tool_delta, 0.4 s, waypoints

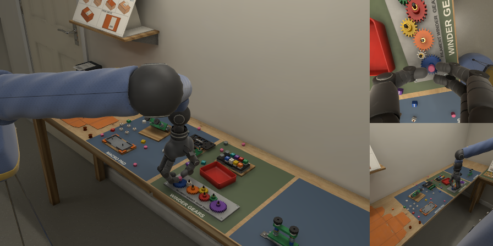R -13 866 1141, 0 100 0, -87 0 -49, 13, tips 0 -19 158, 15 18 160, -15 15 160. Base. Camera 1699, 1 49 87, 100 -1 0

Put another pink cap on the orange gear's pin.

R500500487500500500505t500498501i500501500m500505500 B500500500
